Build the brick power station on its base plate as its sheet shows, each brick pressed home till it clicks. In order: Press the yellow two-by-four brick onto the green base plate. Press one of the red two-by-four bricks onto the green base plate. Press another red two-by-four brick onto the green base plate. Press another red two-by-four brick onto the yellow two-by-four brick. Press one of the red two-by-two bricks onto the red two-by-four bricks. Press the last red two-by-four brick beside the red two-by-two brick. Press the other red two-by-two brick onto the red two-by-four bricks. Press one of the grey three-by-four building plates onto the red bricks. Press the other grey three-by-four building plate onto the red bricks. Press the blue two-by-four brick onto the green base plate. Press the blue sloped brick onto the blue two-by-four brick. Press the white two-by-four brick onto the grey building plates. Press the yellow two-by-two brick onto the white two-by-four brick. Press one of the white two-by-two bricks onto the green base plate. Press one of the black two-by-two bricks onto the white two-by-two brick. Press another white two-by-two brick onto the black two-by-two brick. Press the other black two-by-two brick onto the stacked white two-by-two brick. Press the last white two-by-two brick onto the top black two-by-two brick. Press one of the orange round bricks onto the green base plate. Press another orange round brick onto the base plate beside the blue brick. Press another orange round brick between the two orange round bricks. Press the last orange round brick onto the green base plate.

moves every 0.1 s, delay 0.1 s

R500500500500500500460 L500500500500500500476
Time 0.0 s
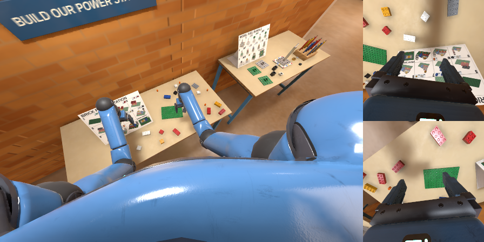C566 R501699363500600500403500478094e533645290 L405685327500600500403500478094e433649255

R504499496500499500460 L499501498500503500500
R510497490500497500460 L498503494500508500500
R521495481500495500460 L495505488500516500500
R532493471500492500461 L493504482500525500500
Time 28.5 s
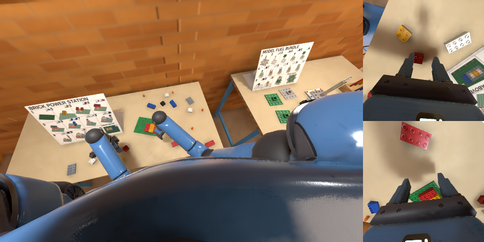C566 R471697314499600500438500422071e534652265 L397696291500600500431500572047e444653228

R532504477499525500500
R526503482499519500500
R517502488500513499500
R509501493500507499500
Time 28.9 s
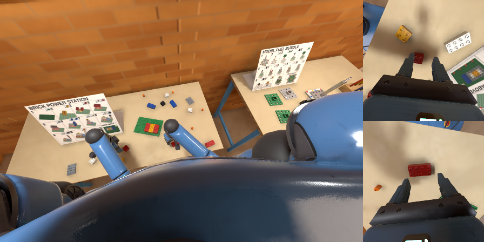C566 R486698304499600500413499451071e548653255 L397696291500600500431500572047e444653228

R503500497500503500500
R501501499
hold
hold
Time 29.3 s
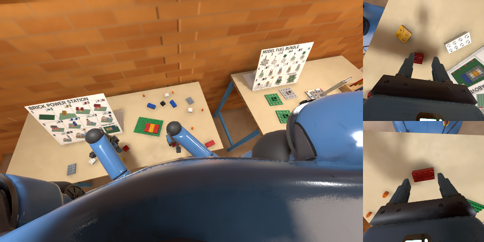C566 R489699302500600500410500457071e550653253 L397696291500600500431500572047e445653228

hold
R500506501
R499512501
R500513500
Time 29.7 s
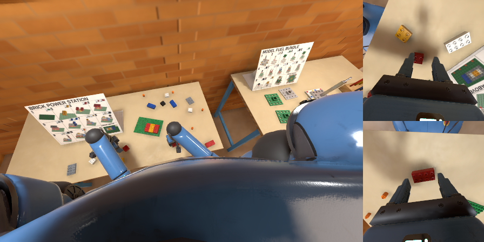C566 R488701302500600500410500457071e550653253 L397696291500600500431500572047e445653228

R500511500
R500507500
R500503500
R500501500
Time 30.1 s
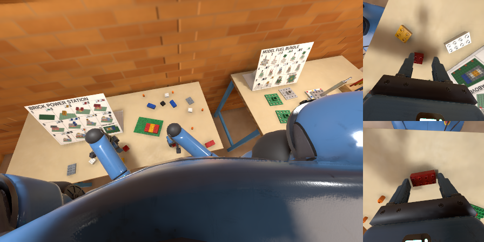C566 R488705302500600500410500457071e551653252 L397696291500600500431500572047e445653228

hold
R500500500500500500460
R500500500500500500460
R500499500500500500460
hold
R500500500500500500460
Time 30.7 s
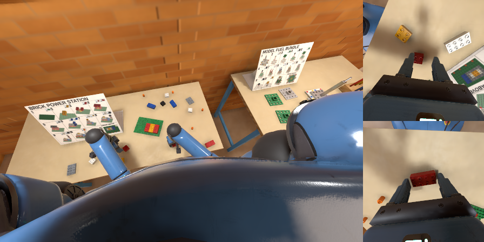C566 R488705302500600500410500457068e551653252 L397696291500600500431500572047e445653228

R500500500500500500460
R500499500500500500490
R500493500500500500490
R499485501500500500490
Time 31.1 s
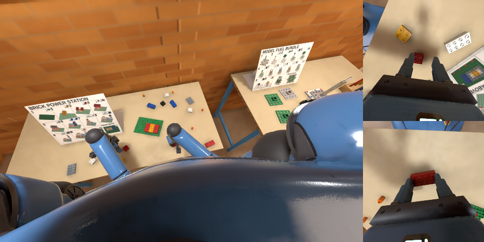C566 R488704302500600500410500457057e551653252 L397696291500600500431500572047e445653228

R493481504500503500500
R485480508500507500500
R472482515500512500500
R460485522499517500500
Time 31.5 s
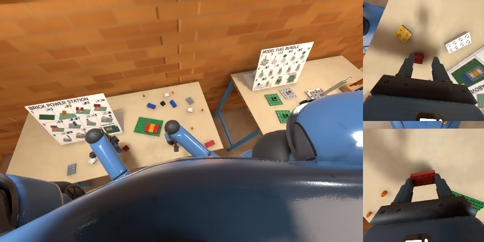C566 R483696305500600500407500464057e543653258 L397696291500600500431500572047e444653228

R455489525499519500500
R456493524500519500500
R456497524501518500500
R458499523501518501500
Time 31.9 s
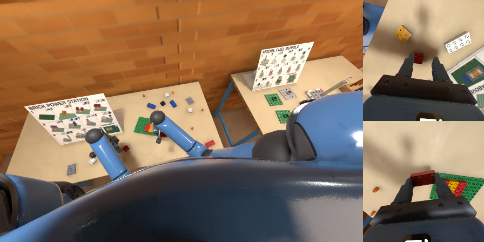C566 R467692314500600499401500489057e530650268 L397696291500600500431500572047e445653228

R464500520500516501500
R472500516500512501500
R481499510501508501500
R490499505501504500500
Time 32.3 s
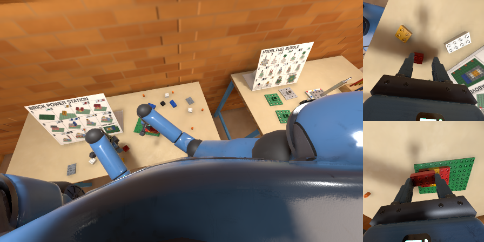C566 R449692323500600500401500514057e514643278 L397696291500600500431500572047e445653228

R497503502500502500500
R499508501
R500509500
R500508500
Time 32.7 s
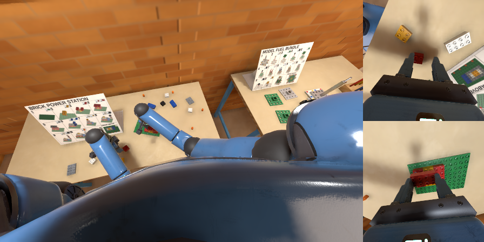C566 R447694324500600500401500517057e513643279 L397696291500600500431500572047e445653228

R500506500
R500503500
hold
R501501500
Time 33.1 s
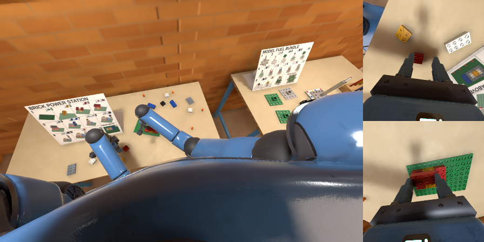C566 R447697324500600500401500517057e513643279 L397696291500600500431500572047e445653228

hold
hold
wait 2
R500501499
hold
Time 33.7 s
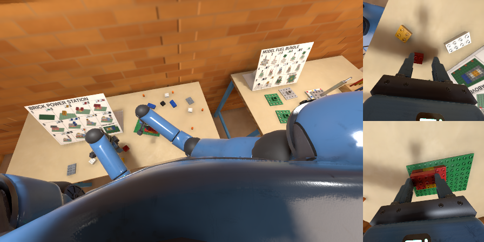C566 R448697324500600500401500517057e513643279 L397696291500600500431500572047e445653228

R500502500
hold
R500501501
hold
R501502500
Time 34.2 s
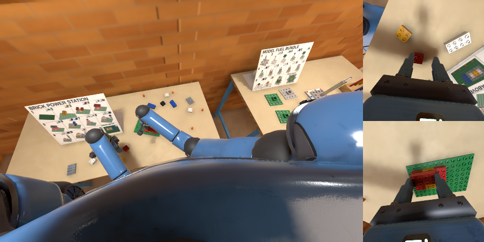C566 R447698325500600500401500517057e513643279 L397696291500600500431500572047e445653229

R501506500
R501510500
R500513500
R501515500
R501513500
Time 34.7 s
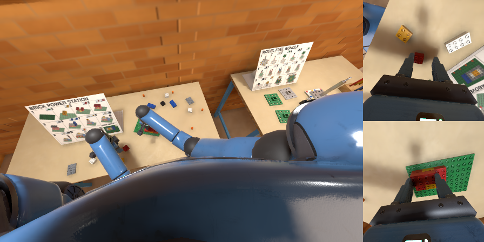C566 R447699325500600500401500517057e512643280 L397696291500600500431500572047e444653229

hold
hold
R501506500
R501501500500500500510
R501499500
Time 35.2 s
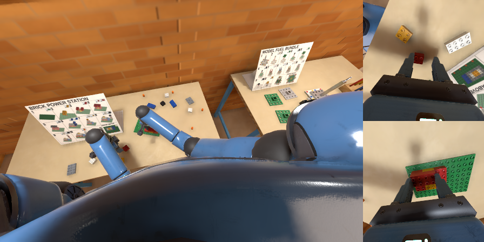C566 R447699325500600500401500517057e513643279 L397696291500600500431500572047e444653229

hold
hold
R500499499 L502500500
R499495500 L509501502
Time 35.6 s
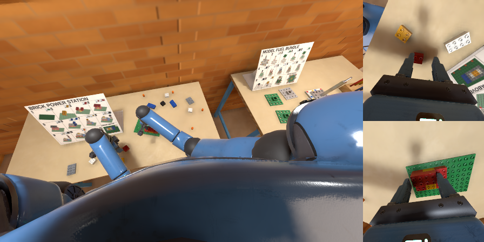C566 R448698324500600500401500517067e513643279 L397696291500600500430500572047e444653228

R501490500500499500504 L516502504
R509491498500498500500 L515504505
R520496495499497500500 L511506503
R535497491500494500500 L506505501
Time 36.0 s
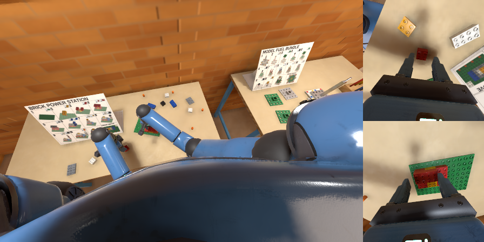C566 R451695324500600500401500515071e515644278 L403698293500600500430500572047e446653226

R549495488500492500500 L502502500
R555495487500491500500
R555496487500490500500
R555498487500490499500 L500500500
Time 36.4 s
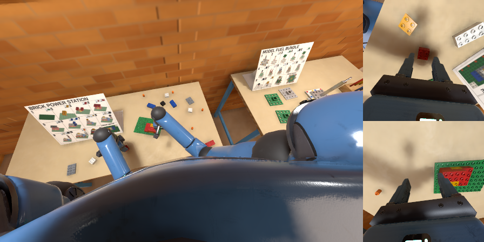C566 R471693319499600500400499502071e529650270 L404699293500600500431500572047e446653226

R555499487500490499500
R555500487500491499500
R555502487500491499500
R556503487500490499500
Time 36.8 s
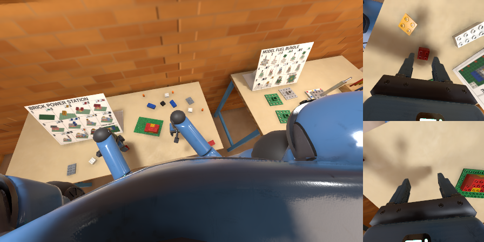C566 R499693313499600500401499486071e549653253 L404699293500600500431500572047e446653226

R556504487500490499500
R555505487500490499500
R555506487500490499500
R555507487500491499500
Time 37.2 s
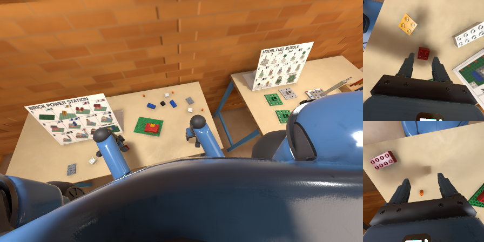C566 R520694308499600500404499473071e556652240 L404699293500600500431500572047e446653226

R554507487500491499500
R546507489500492499500
R537506491500494499500
R524505495501496499500
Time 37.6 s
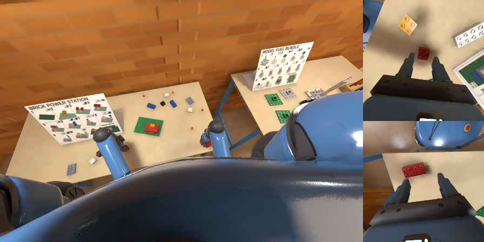C566 R541697303499600500408499461071e553648225 L404699293500600500431500572047e446653226

R513504497501497499500
R506502499
hold
R501500500
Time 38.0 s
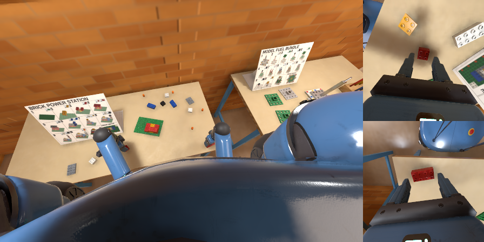C566 R547699301500600500410500457071e549647222 L404699293500600500431500572047e446653226

hold
L500502500
L500513500
L501522500
L501520500
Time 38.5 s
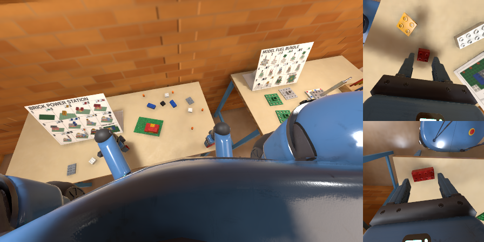C566 R547699301500600500409500458071e549647222 L404704293500600500431500572047e446653225

L500513500
L500507500
L500504500500501500460
L500502500500501500460
